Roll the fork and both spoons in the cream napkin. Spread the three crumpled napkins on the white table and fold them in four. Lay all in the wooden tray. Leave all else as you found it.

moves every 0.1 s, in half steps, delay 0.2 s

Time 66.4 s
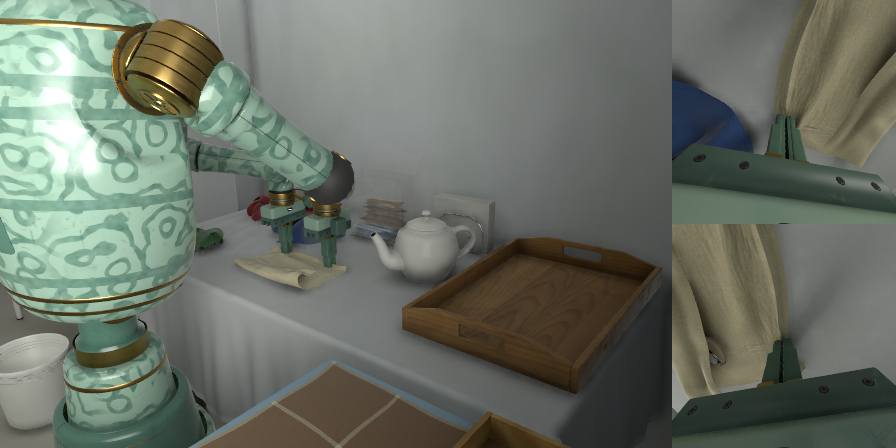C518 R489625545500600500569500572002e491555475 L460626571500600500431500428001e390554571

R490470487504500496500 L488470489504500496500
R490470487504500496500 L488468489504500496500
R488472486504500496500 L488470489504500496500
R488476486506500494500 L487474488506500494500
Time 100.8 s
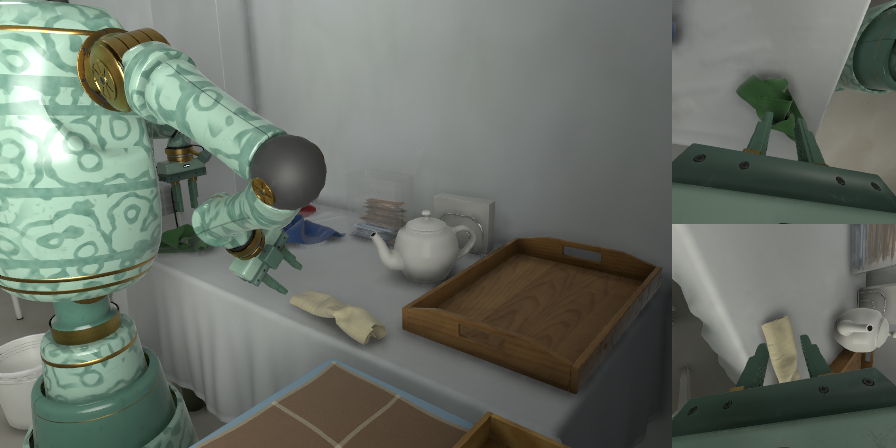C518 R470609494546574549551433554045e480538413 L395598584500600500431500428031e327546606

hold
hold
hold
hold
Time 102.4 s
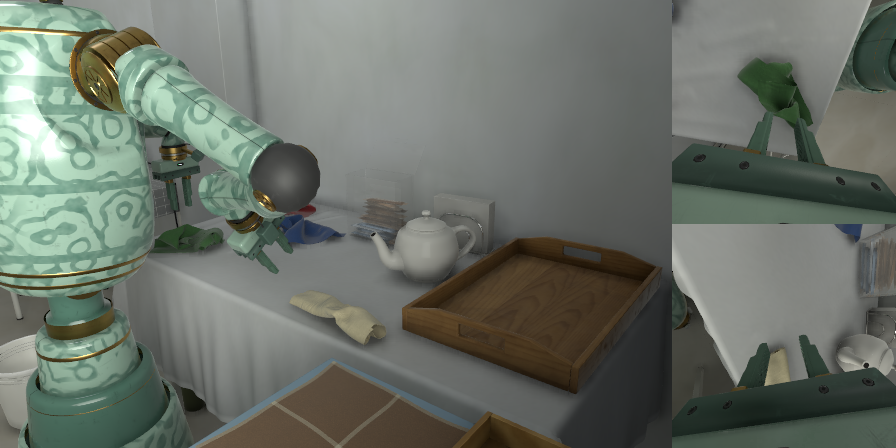C518 R466606511536583543555444561042e479543426 L392598588500600500431500428031e323546610

R487490554492494511497 L494500506
R484494551492494511500 L495498509
R480498550493492510500 L493498510
R476500551496492510500 L492500514
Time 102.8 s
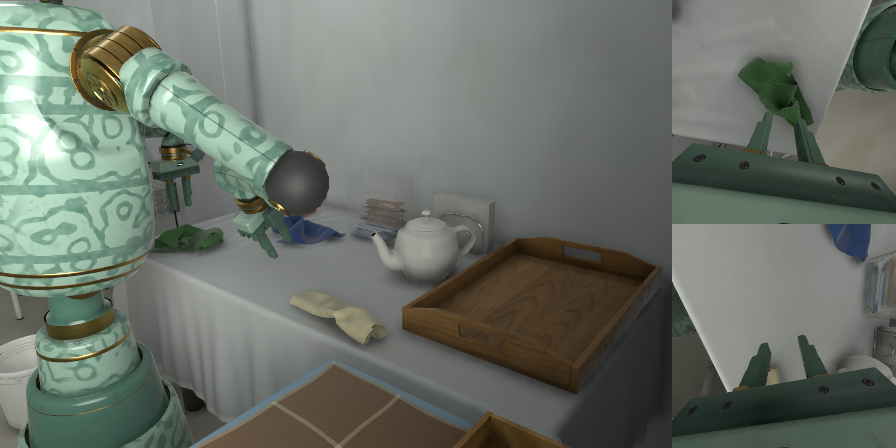C518 R464604523526589538557454568039e482548438 L391598589500600500431500428031e322546610

R470504554496492510500 L489500517
R464506557497492511500 L489498517
R459510563499490513500 L489498517
R456512566499488513500 L488500519
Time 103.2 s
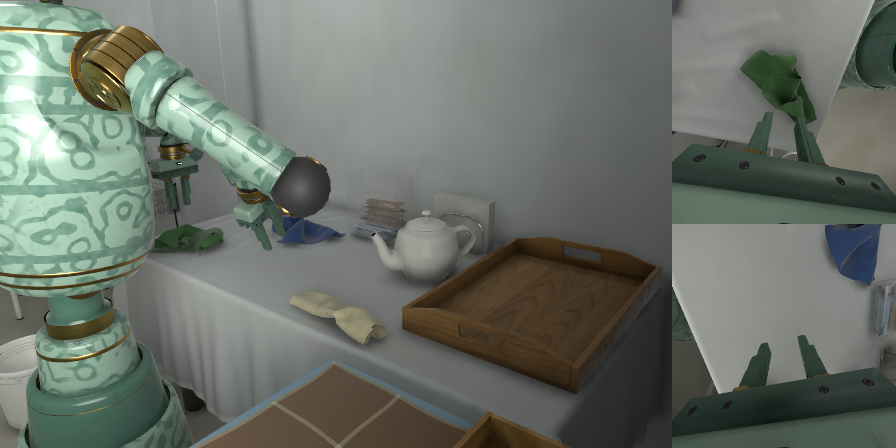C518 R459604534517592535557462573039e482553450 L389598592500600500431499428031e320545610

R453512569500488511500 L488500519
R451512572502490513500 L488500519
R449514570502488513500 L488500519
R449516570503488511500 L489498517501500499500
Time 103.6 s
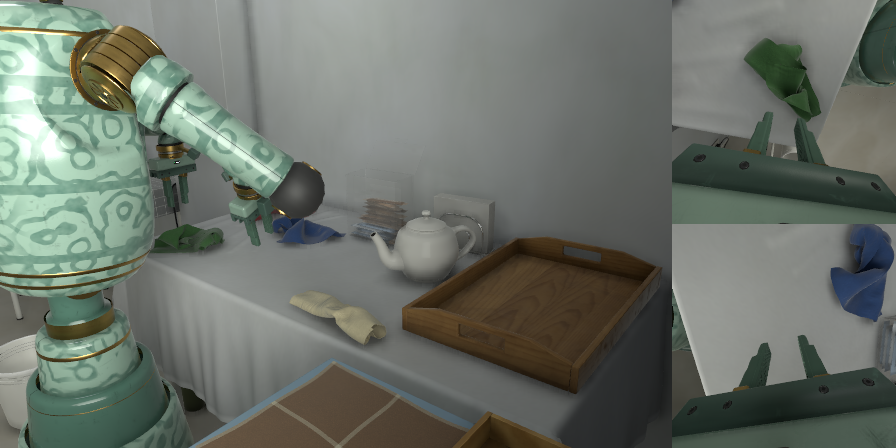C518 R450607548506594535554468578039e478557465 L387598596500600499431499428031e316543610

R448516569503488511500 L490498516
R449514568505490513500 L490498516
R453514563506490511500 L493500513
R456514558504490510500 L495500509
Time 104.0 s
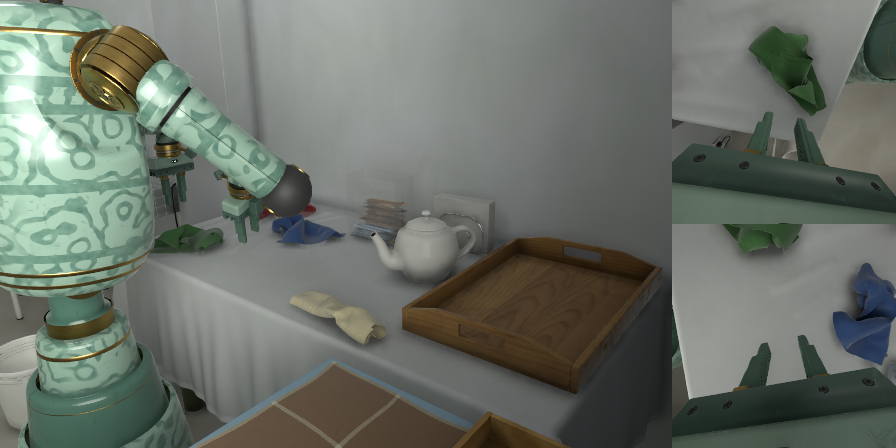C518 R439610564494593536550472582039e472561479 L385598600500600500431500428031e313542610

R459514552503492508500 L494500506
R464512546504492507500 L496498504
R471510539504494507500
R477508530503496506500
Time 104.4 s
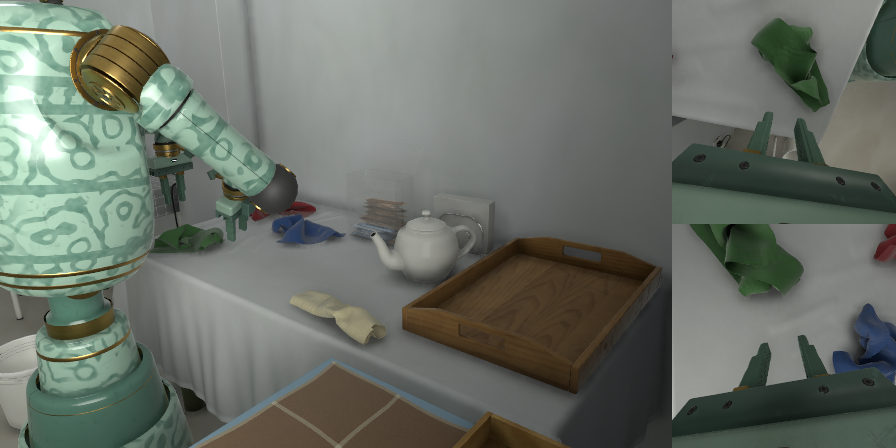C518 R429614577485592537546473585039e465562490 L383598602500600500431500428031e311541610

R482506522504496504500 L500500500
R488502513
hold
R499500501
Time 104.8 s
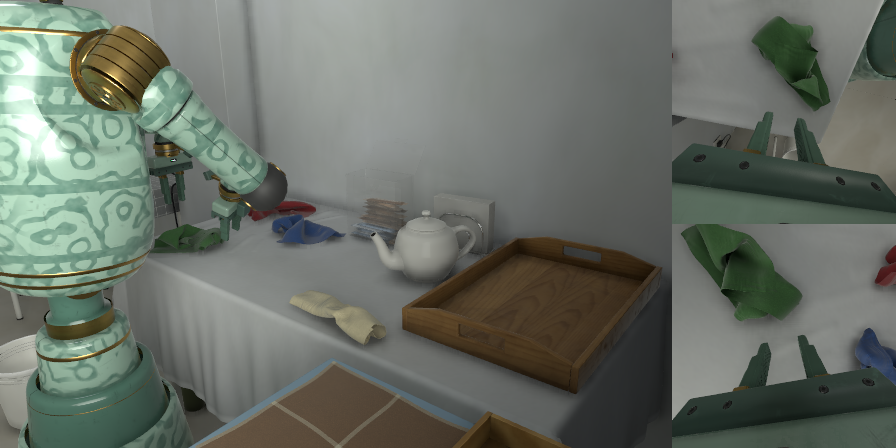C518 R424616584479590538543473586039e460563496 L383598603500600500431500428031e311541610

hold
hold
R499502501499498501503
R499506504496494504500
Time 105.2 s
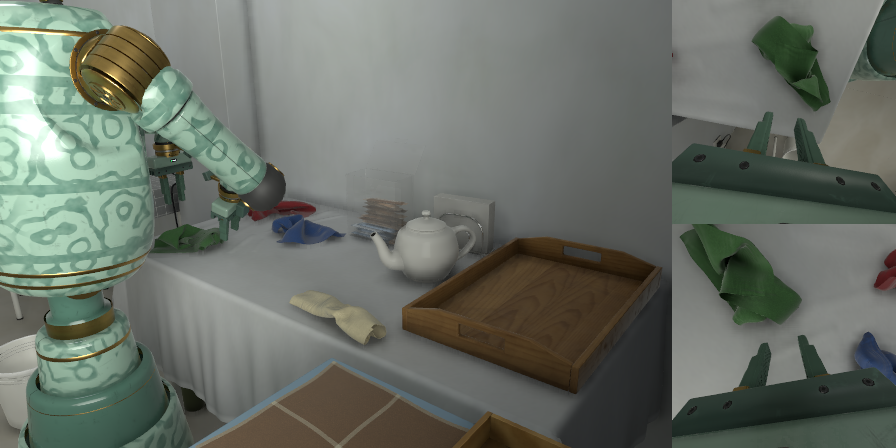C518 R423616585479590539543473586039e460563496 L383598603500600500431500428031e311541610

R496512510493490504500
R492514514492488506500
R488516516493486507500
R488516516493486507503
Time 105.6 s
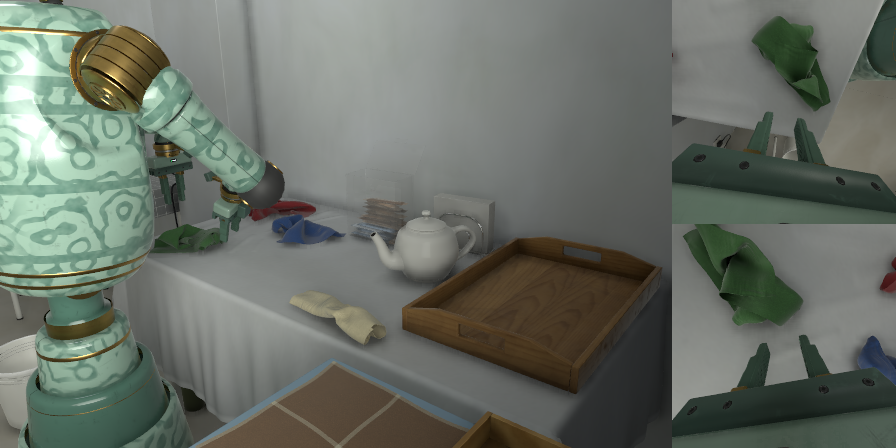C518 R423617586475590535540476588042e459562498 L383598602500600500431500428031e311541610

R488516516493488507500
R488512516496490504500
R486508514499492501500
R483506512500494500500
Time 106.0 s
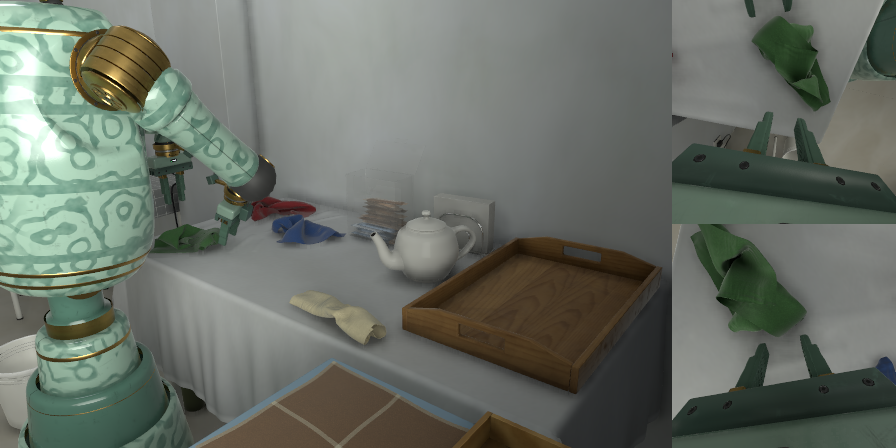C518 R420621590467590527532484593045e454560505 L383598602500600500431500428031e311541610

R482504510500496500500
R482504510
R483502509500498500500
R489502503
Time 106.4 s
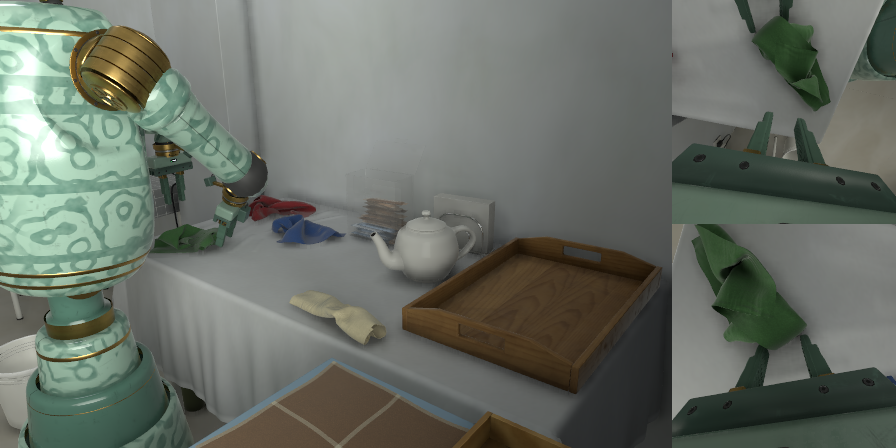C518 R417623593465590525528485595045e449559510 L383598603500600500431500428031e311541610

hold
R497500500
hold
R500498500
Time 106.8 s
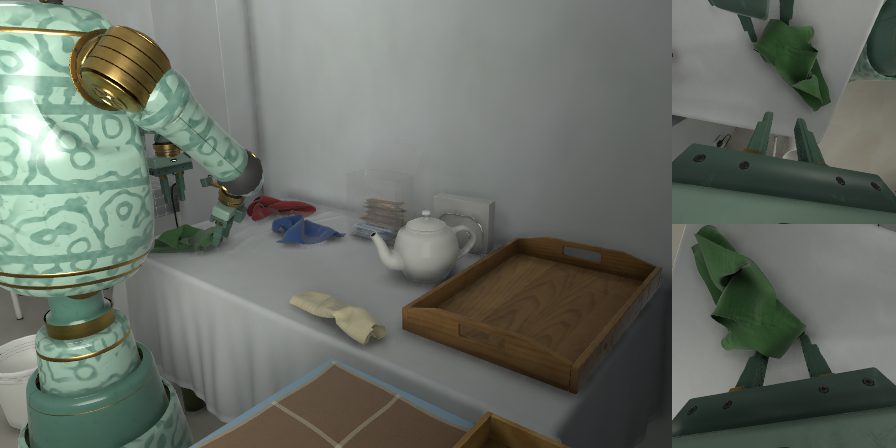C518 R414624594465590524527485595045e447559511 L383598603500600500431500428031e311541610

hold
hold
R500500500500500500490
hold
hold
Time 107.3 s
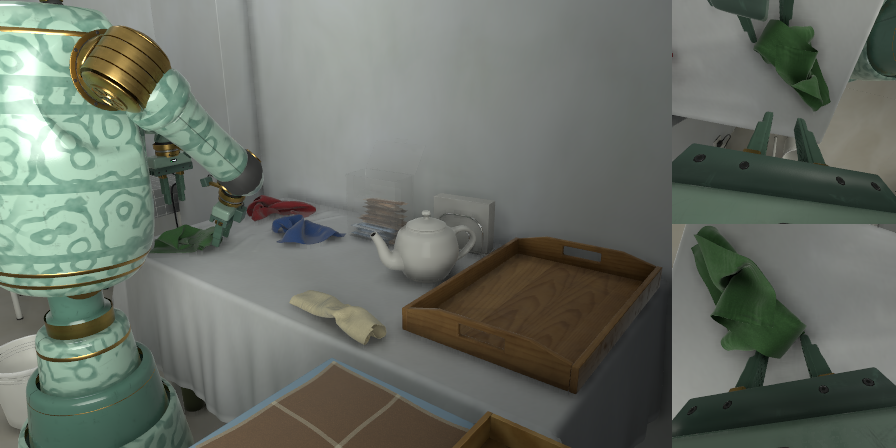C518 R414623594465590524527485595045e447559511 L383598603500600500431500428031e311541610

hold
R499498499500500500490
R499500499500500500490
hold
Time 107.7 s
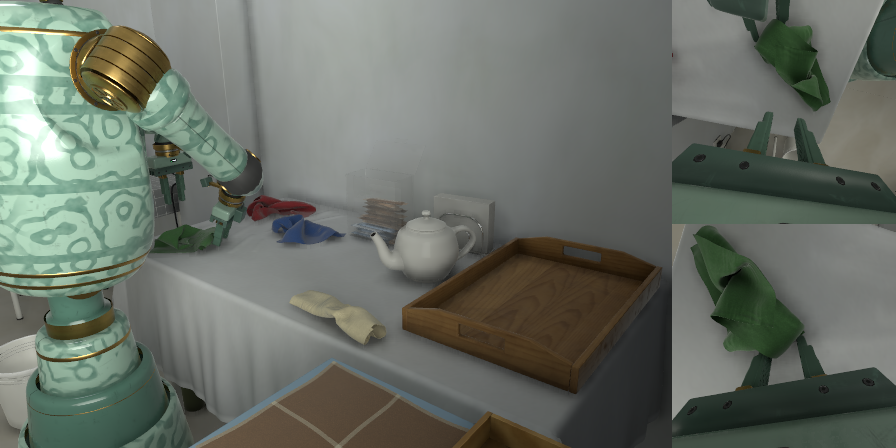C518 R414623594465590524527485595025e447559511 L383598603500600500431500428031e311541610

hold
R499498499500500500492
hold
R500500500
hold
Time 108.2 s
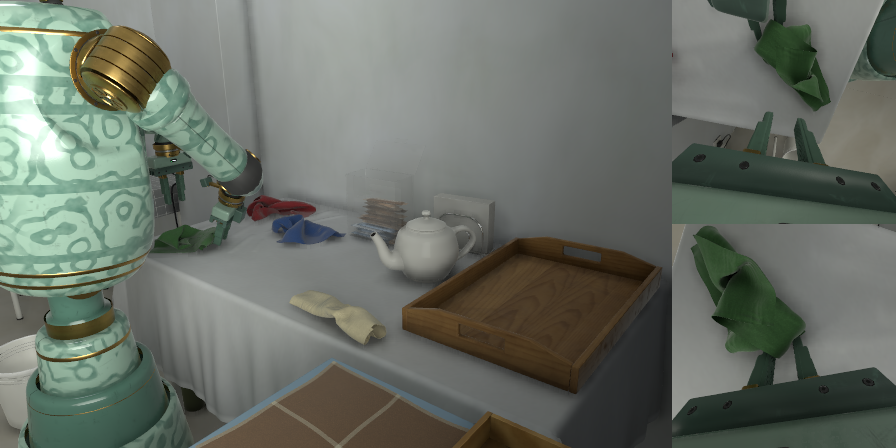C518 R414624594465590524527485595025e447559511 L383598603500600500431500428031e311541610

hold
hold
R497500500500500500491
hold
